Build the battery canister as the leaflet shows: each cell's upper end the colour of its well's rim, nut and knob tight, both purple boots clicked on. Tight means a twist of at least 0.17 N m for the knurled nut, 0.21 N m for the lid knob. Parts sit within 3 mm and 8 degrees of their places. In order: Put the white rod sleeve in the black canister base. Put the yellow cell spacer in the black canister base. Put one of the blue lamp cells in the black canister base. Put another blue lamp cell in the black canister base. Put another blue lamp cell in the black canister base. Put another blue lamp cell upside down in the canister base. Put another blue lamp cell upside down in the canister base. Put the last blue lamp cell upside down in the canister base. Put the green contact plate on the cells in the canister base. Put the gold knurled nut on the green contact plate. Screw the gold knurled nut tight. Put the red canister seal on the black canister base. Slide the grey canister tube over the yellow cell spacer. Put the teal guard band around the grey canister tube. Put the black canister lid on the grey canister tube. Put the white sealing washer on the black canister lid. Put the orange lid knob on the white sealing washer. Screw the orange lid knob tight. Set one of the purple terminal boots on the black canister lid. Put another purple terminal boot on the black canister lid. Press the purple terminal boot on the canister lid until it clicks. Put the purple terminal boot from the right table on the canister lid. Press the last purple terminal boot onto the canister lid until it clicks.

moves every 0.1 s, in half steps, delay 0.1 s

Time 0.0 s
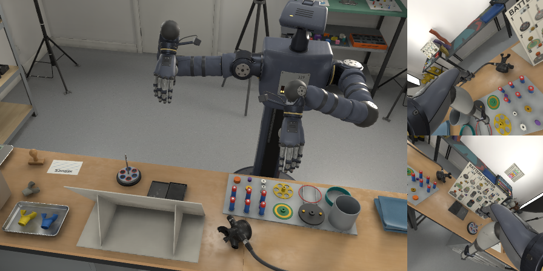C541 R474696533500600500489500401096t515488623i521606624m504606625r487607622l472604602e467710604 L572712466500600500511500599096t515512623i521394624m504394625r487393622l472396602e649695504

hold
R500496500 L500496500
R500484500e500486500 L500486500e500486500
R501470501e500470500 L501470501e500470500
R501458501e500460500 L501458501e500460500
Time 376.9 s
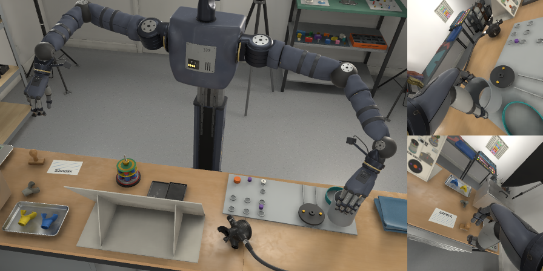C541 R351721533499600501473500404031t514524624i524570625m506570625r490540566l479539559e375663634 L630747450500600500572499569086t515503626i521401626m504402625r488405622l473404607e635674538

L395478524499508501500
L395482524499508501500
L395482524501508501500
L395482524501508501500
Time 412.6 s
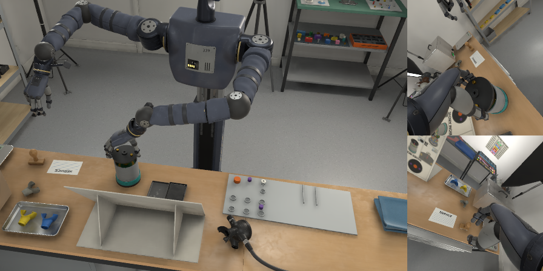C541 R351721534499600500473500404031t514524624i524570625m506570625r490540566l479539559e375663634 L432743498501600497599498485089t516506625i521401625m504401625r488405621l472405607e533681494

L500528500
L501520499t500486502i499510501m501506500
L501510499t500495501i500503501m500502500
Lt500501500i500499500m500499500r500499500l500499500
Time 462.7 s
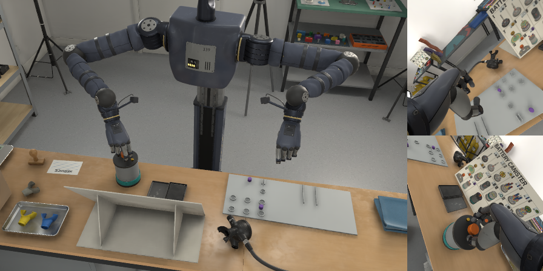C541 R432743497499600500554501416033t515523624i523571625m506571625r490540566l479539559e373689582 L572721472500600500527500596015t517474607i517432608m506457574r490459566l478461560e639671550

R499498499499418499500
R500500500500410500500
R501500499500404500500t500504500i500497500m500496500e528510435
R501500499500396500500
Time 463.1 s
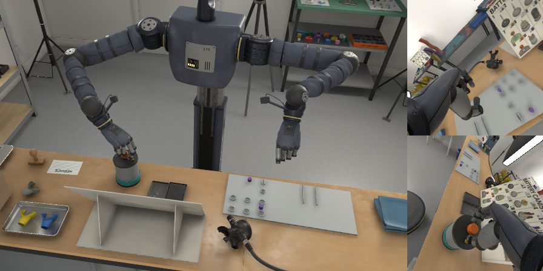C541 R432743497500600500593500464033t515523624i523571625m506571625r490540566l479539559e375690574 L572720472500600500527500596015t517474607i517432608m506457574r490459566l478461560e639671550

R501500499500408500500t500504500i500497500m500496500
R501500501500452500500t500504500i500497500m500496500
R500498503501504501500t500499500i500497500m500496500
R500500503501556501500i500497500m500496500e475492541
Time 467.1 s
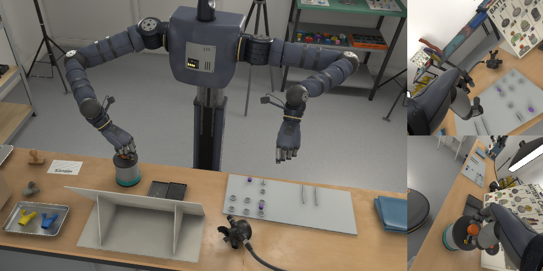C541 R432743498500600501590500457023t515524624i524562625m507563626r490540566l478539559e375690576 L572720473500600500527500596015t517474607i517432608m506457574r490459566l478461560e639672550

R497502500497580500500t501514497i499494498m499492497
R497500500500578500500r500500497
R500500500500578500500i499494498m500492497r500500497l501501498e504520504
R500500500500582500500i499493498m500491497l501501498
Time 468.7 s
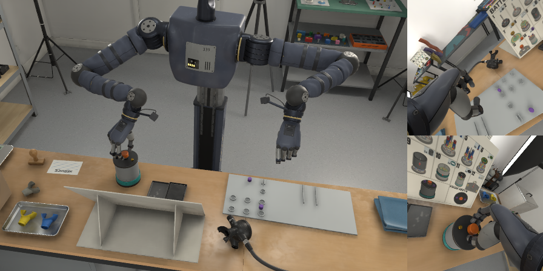C541 R432743497500600500439500420032t515522624i524569625m507570626r490540561l478540555e383702567 L572721472500600500527500596015t517474607i517432608m506457574r490459566l478461560e639671550

R500500500500486500500
R500500500500444500500r500500502l500500502
R499500501500408500500
R498498504500394500500
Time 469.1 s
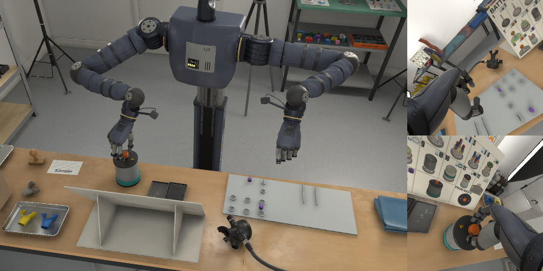C541 R432744497500600500456500410034t515522624i524571625m507572625r490540565l478540558e380700571 L572721472500600501527499596015t517474607i517432608m506457574r490459566l478461560e639671550

R498498504500396497500l501499501e466444552
R499498501500408497500
R500498497499418499500
R500500497499422499500
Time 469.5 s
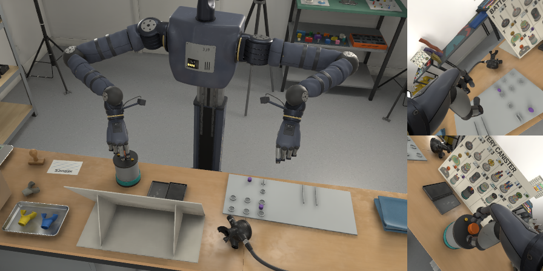C541 R432744498500600501530501405034t515522624i524571625m507572625r490540566l479539559e373690582 L572720473500600500527500596015t517474607i517432608m506457574r490459566l478461560e639672550

R497498497499424499500
R497498500499424499500
R500498500499418499500
R500500500500408500500
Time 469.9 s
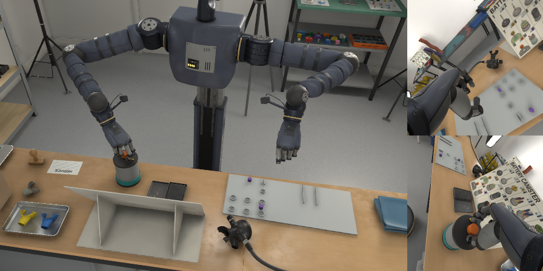C541 R432743497500600500578500437034t515522624i524571625m507572625r490540566l479539559e373688579 L572720472500600500527500596015t517474607i517432608m506457574r490459566l478461560e639672550

R501500499500402500500t500505500i500496500m500495500
R501500499500396500500e538506420
R503500500500414500500t500505500i500496500m500495500
Rt500505500i500495500m500495500
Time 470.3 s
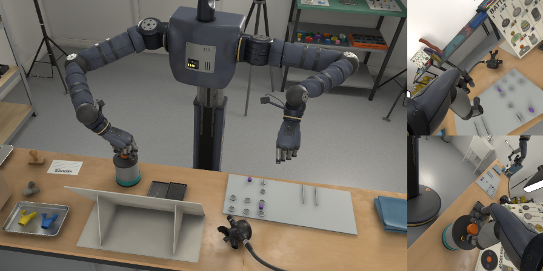C541 R432744497500600499600500506028t515525624i524568625m507568625r490540566l479539559e379691565 L572721472500600500527500596015t517474607i517432608m506457574r490459566l478461560e639672550

R499500501501514501500t499500500m500495500
R497500503501564501500i500495500m500495500
R500500503500594500500i499500500m500495500
R500500503500600500500t501508498i499498499m500498499e463482576
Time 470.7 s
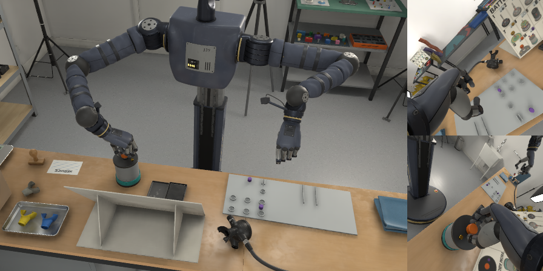C541 R432743497500600500600500501023t514525625i524564625m507563626r490540566l479539559e379691566 L572721472500600501527499596015t517474607i517432608m506457574r490459566l478461560e639672550

R499500501500594500500t502514497i499496499m499496498r500501498l500500498
R497500500499584499500t503518495i499494498m499493496r500500497
R500500500499578499500t503515496l501500497
R501500501500576500500i499493498r500500497e496512525
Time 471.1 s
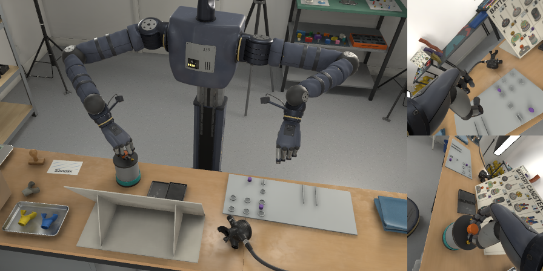C541 R432744497500600500577500436020t515528624i524563625m506563626r491540564l479539558e373688579 L572721472500600500527499596015t517474607i517432608m506457574r490459566l478461560e639672550

R501500501500578500500m500492497r500500497l501501497
R501500501500580500500
R503500500500588500500r499500497l500500498
R503500500501596501500l500500498
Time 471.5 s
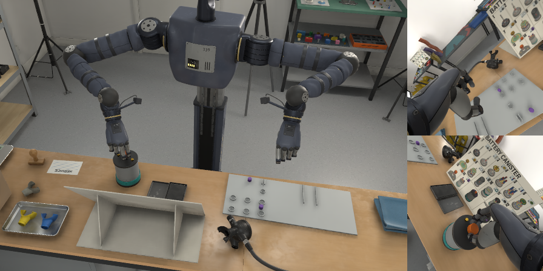C541 R432744497501600500528500404020t515528624i524563625m506563625r491540561l480540555e373691583 L572721472500600501527499596015t517474607i517432608m506457574r490459566l478461560e639672550

R501500501501602501500r500501497l500500498
R503500500501602501500t502513497i499494498m500493497
R503498500500576503500t501506499i499497499m500497499r500501500
R501498501500536503500t500499500i500501500m500501500r500499502l500500501
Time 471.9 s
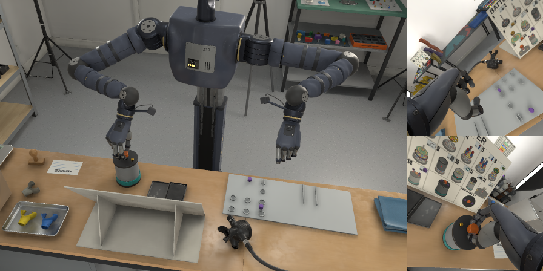C541 R432744497501600500454500411020t515528624i524563625m506563625r491541558l479540553e380700571 L572721472500600500527500596015t517474607i517432608m506457574r490459566l478461560e639672550

R501500501501480501500t501499500i500502500m500502500
R501500501503426500500t501497500i500503500m500503500
R500500503501398501500t501497500i500504500m500504500
R500500503500392500500t500495500i500506500m500506500r500500502l500500502e461448562
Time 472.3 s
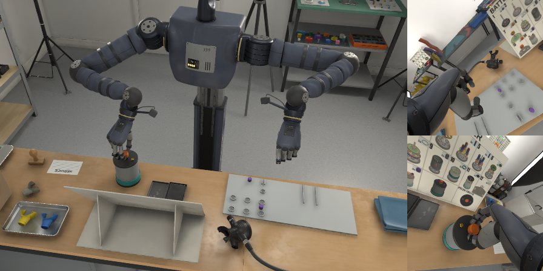C541 R432744497500600500464500407025t515526624i524565625m506566626r491540559l479540553e379699573 L572721472500600500527500596015t517474607i517432608m506457574r490459566l478461560e639672550

R499500501499402499500t500498500m500504500
R499498499499414499500t500499500
R499500499501420499500r500500502l500500502
R499500499501424499500
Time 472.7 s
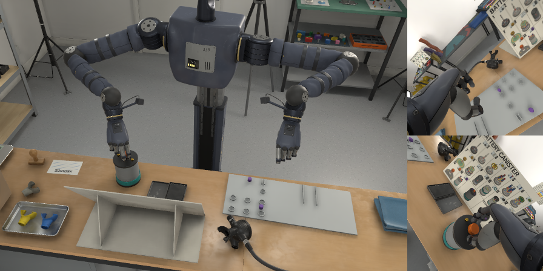C541 R432744498499600500537500407033t515522624i524571625m506571626r491540561l478540555e373690583 L572721472500600500527500596015t517474607i517432608m506457574r490459566l478461560e639672550

R499498499499424499500r500500502
R500500500499420499500r500500502l500500502e510500467
R500500500500412500500
R500500500500406500500t500503500i500498500m500496499r499501503l501499502
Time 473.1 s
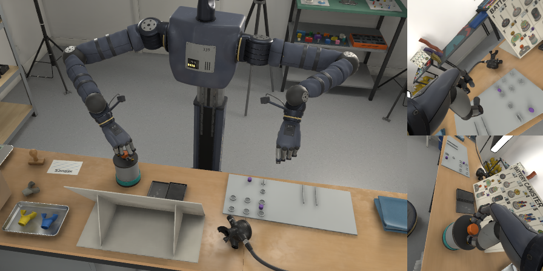C541 R432744497500600500583500444033t515522624i524571625m506571626r491540564l478540557e374689578 L572720472500600500527500596015t517474607i517432608m506457574r490459566l478461560e639672550

R501500499500400500500t500505500i500496500m500494499
R501498499500400500500
R500498500501436499500t500504500i500496500m500495500
R500500500501486501500t500499500i500496500m500496500
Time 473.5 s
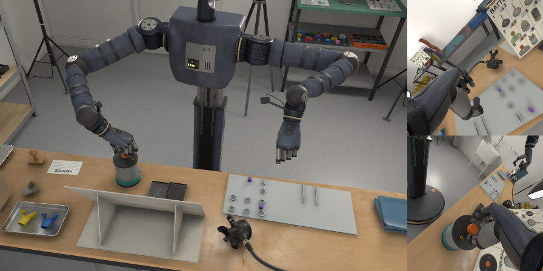C541 R432744497500600499599500515026t515526624i524568625m506566625r490540566l479539559e381692564 L572721472500600500527500596015t517474607i517432608m506457574r490459566l478461560e639671550

R500500503501542501500m500496501e481494530
R500500503500584500500i500496500m500495500
R498500504500598500500i500496500m500498500
R497500503500596500500t500502500i499500500e468482569
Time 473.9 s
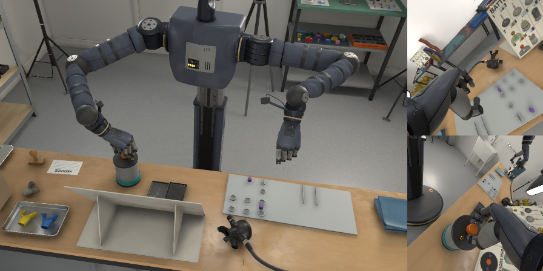C541 R432744497500600500600500491024t515524625i524564625m506562626r490540566l479539559e378691568 L572721472500600500527499596015t517474607i517432608m506457574r490459566l478461560e639671550

R497500500500590500500t501508499i499499500m500495498r500500499
R499502499500584500500t501513497i499496499m499492497r500500497l500500498
R500502500500580500500t501515496i499494498m499490496l501500497
R499502501499580501500r500500497e499522523
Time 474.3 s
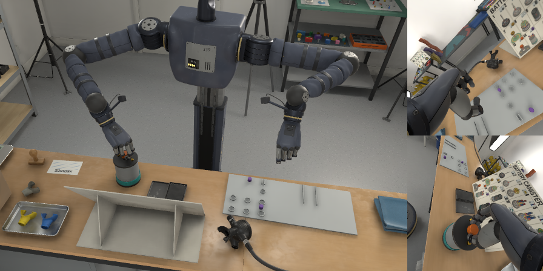C541 R432744497500600501571501430022t515526624i523563625m507563626r490540565l479539559e373688580 L572721472500600500527500596015t517474607i517432608m506457574r490459566l478461560e639671550

R499502501499580501500t501515496i499494498m500489496r500500497l501501497
R499500501500584500500r500500497
R500500500500592500500r500500497l500500498
R500500500500600500500r500500497l500500498
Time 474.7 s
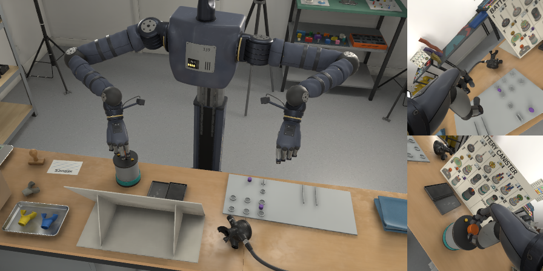C541 R432744497500600500518500402020t515528624i523563625m507564626r490540562l479540555e374693582 L572721472500600500527499596015t517474607i517432608m506457574r490459566l478461560e639671550

R500500503500604500500
R500500503500590500500t501509498i500496499m499493498
R501500501501552501500t500501500i500499500m500499500r500500501l500500501
R503500503503520503500t500499500i500501500m500501500
